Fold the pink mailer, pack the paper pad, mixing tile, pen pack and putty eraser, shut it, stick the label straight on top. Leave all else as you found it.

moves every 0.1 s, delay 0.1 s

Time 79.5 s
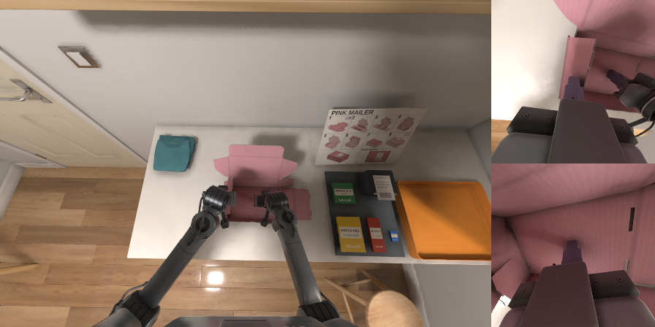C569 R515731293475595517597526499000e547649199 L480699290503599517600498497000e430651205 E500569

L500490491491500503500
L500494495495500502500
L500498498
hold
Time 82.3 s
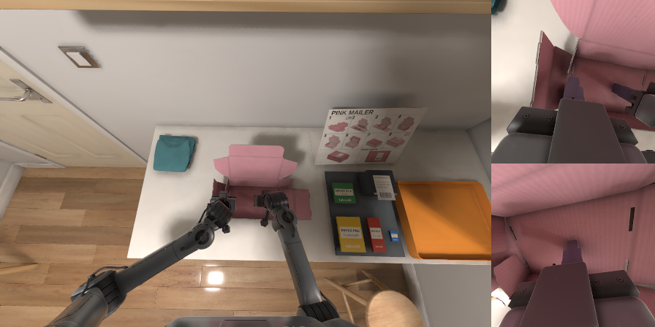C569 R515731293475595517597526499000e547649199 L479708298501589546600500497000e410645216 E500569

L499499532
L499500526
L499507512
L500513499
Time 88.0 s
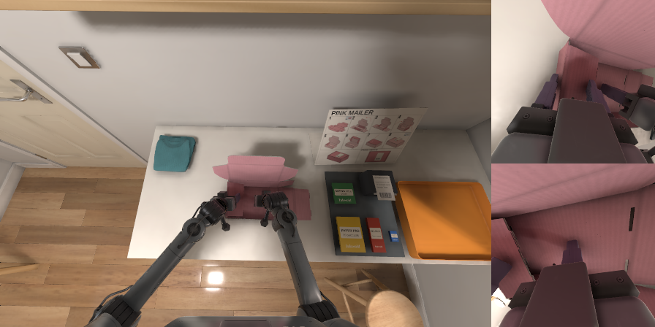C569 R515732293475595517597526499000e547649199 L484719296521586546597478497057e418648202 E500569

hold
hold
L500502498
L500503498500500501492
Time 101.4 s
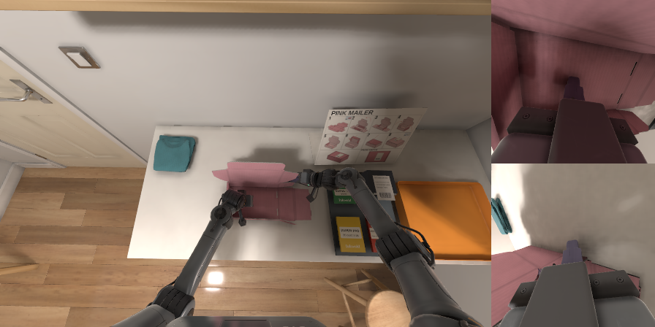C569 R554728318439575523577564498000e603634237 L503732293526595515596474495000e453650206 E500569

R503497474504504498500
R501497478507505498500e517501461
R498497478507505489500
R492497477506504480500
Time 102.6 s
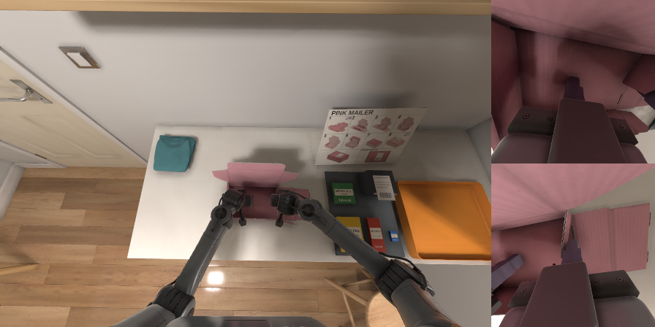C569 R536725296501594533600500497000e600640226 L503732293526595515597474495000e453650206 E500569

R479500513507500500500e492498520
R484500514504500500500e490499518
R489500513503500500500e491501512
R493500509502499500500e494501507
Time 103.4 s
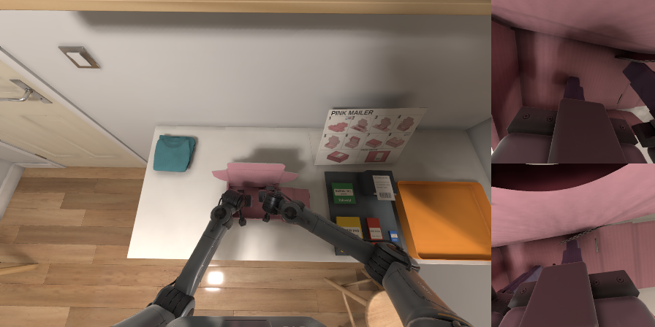C569 R526725304502591542600499497000e594640234 L503732293526595515597474495000e453650206 E500569

hold
R501500498
R507500489499500500500
R514500479496500500500
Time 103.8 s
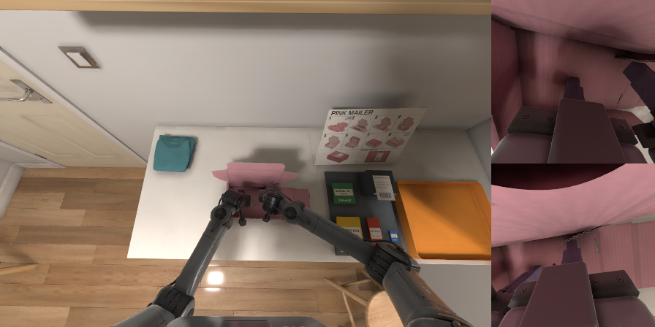C569 R527724303502591542600500497000e596640233 L503732293526595515597474495000e453650206 E500569

R522501477493500500500
R525501482491500501500 L497514494
R525501490490500500500
R523501496490501500500 L496514494
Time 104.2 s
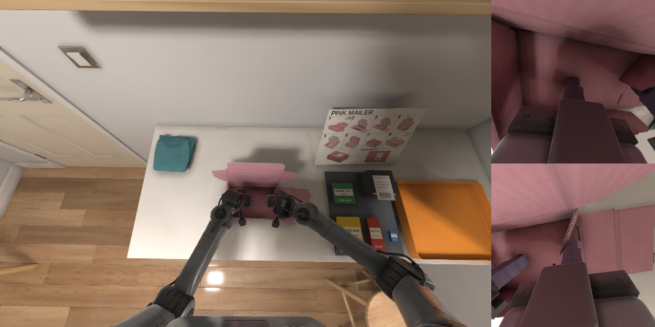C569 R537724296501595530600500497000e600641224 L503732293526595515597474495000e453650206 E500569

R523501499e503500494
R526502501499500500500
R529503493499500499500
R529504480496501500500
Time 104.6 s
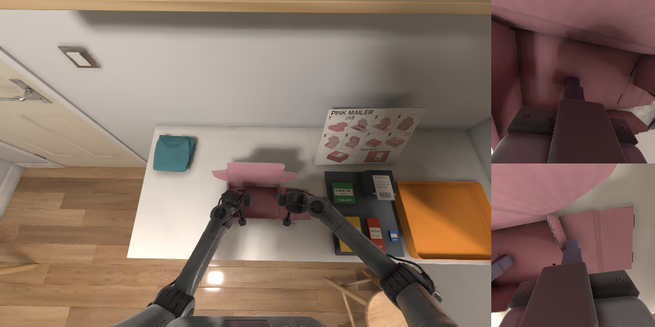C569 R549724295501597525600499497000e604639221 L503732293526595515596474495000e453650206 E500569

R531504469494501500500
R535503465493500500500
R533503460493500500500
R526505456493500500500e521485480
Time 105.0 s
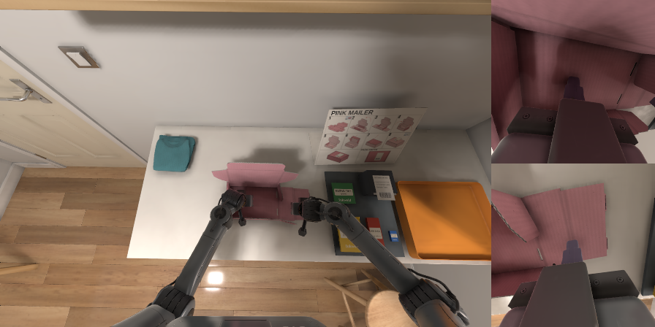C569 R563725280501599516600500497000e612635211 L503732293526595515596474495000e453650206 E500569

R513506453
R500506452
R483507458
R470508471
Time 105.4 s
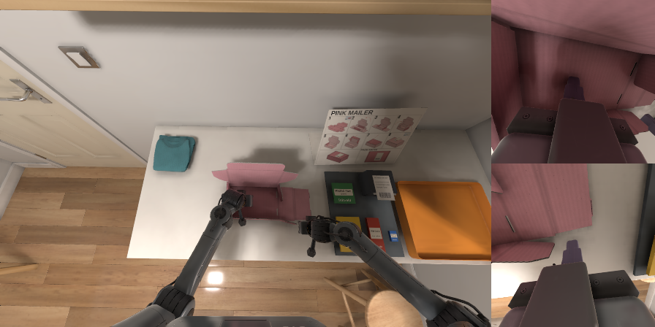C569 R564728261501599513600499497000e618629202 L503732293526595515596474495000e453650206 E500569

R464507488
R465506501
R477503509
R493501510
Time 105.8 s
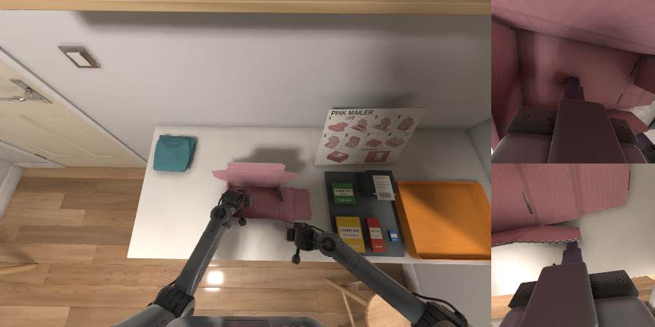C569 R550730260501599513600499497000e611636202 L503732293526595515596474495000e453650206 E500569

R505499516
R508497522e495504510 L496515493
R507496523 L497515493
R504496519
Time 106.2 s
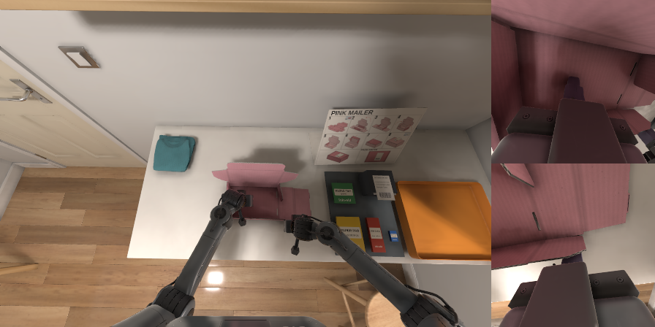C569 R553729269501599513600499497000e608637206 L503732293526595515596474495000e453650206 E500569

R499495517498500500500
R496494520497500500500
R489493522497500500500 L498514493
R483493522496500500500
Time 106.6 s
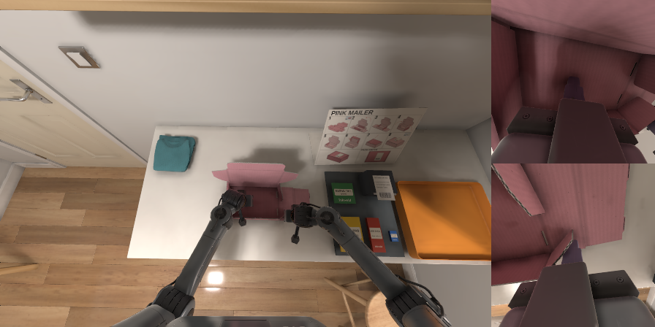C569 R551727278501600509600499497000e600642211 L503732293526595515597474495000e453650206 E500569

R476494519496500500500 L498514494
R472495514497500500500
R471497507 L498514495
R474499502
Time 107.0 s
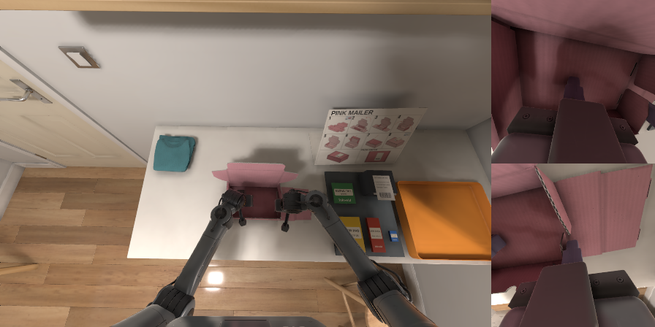C569 R539724285501600505600500497000e587647218 L503732293526595515597475495000e453650206 E500569

R484501499
hold
R500500499
hold
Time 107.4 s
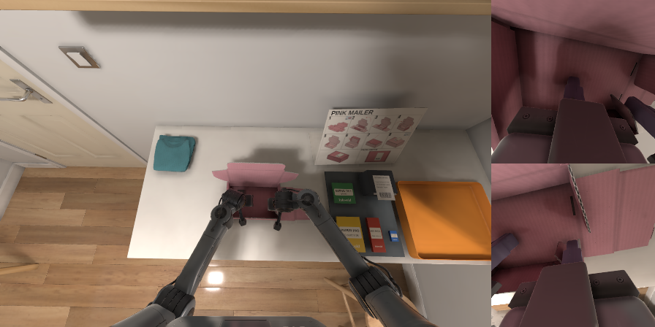C569 R535725285501600505600499497000e585647219 L503732293526595515597475495000e453650206 E500569

hold
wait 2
R501500497
hold
hold
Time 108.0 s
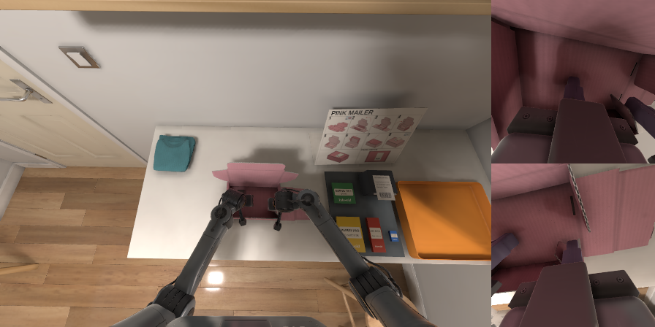C569 R535724285501600505600500497000e585647219 L503732293526595515597475495000e453650206 E500569

hold
R490501494e498500502
R480501489e495502501 L497514496
R479500486
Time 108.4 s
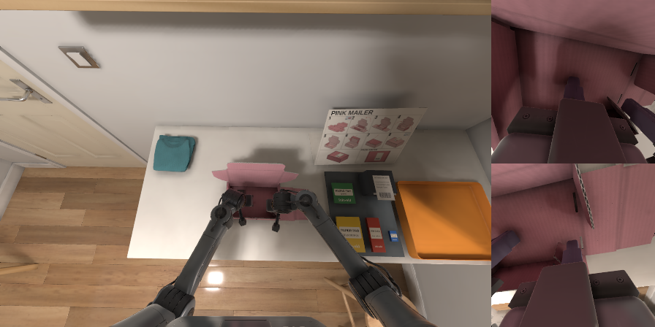C569 R531724283501600505600499497000e584648219 L503732293526596514597475495000e453650207 E500569

R483500484
R489500486
R494501489
R498501494
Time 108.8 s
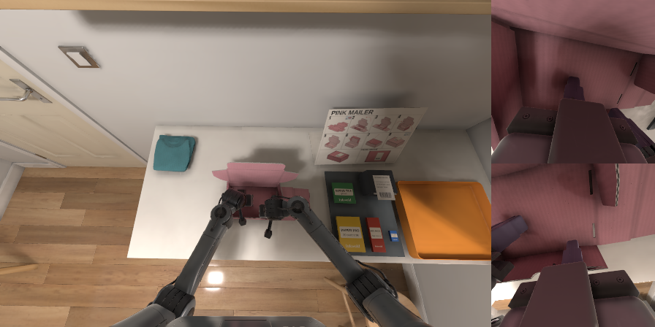C569 R526724278501600506600499497000e583648217 L503732293526596514597474495000e453650206 E500569

hold
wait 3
R500501499
R507501507
R517501517
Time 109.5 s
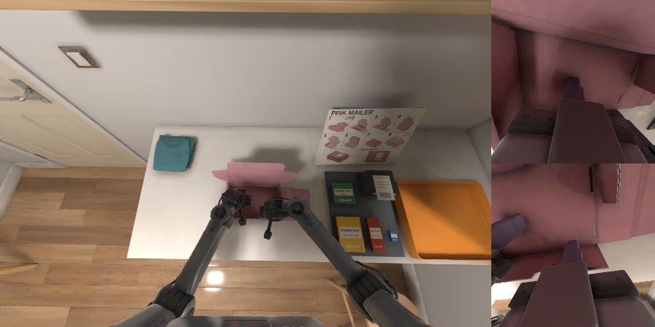C569 R526724278501600505600500497000e583648217 L503732293526595514597474495000e453650207 E500569

R525500518 L497514495
R527500512 L497514494
R525501504
R523500499 L496514494
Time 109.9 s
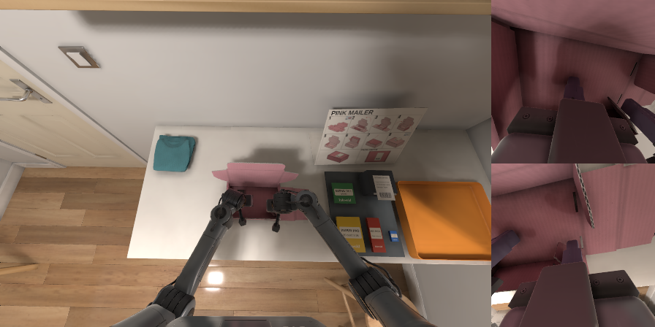C569 R537724285501600505600500497000e586647218 L503732293526595515597474495000e453650206 E500569

R524500496e516495496
R525501496
R531501500
R536502504499500499500
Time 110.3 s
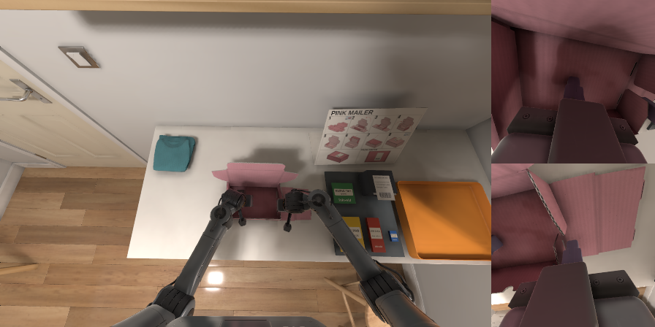C569 R548724284501600505600499497000e593645216 L503732293526595515596474495000e453650206 E500569

R542502507
R546502508499500499500
R547502508499500498500
R543502507
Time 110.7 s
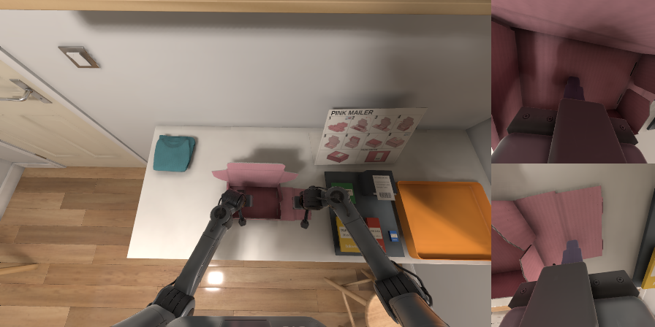C569 R567725288502600504600498497000e601641218 L503732293526595515596474495000e453650206 E500569

R535502505
R527501504500500499500
R514501502
hold
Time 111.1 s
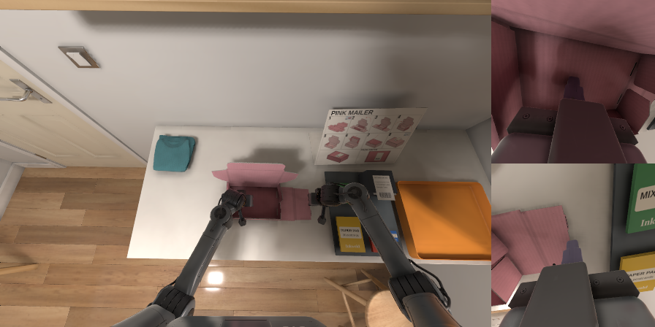C569 R581725291504600504600496497000e606638218 L503732293526595515596474495000e453650206 E500569

R500501498
hold
R500502498
R500512499
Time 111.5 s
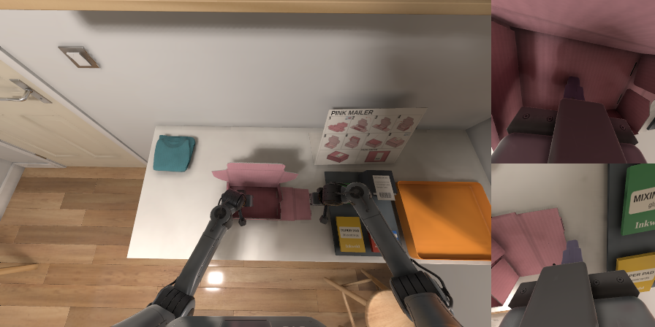C569 R581726291504600504600496497000e606638218 L503732293526595515596474495000e453650206 E500569

R501521500
R500518499
R499510499
R496505498
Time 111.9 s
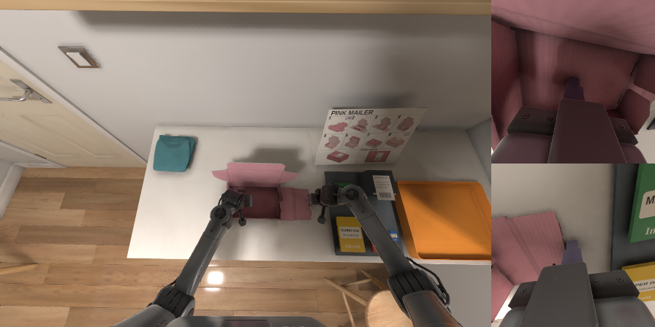C569 R582733291504600504600496497000e605638219 L503732293526595515596474495000e453650206 E500569

R494502499
R492502499
R491502499
R492500498
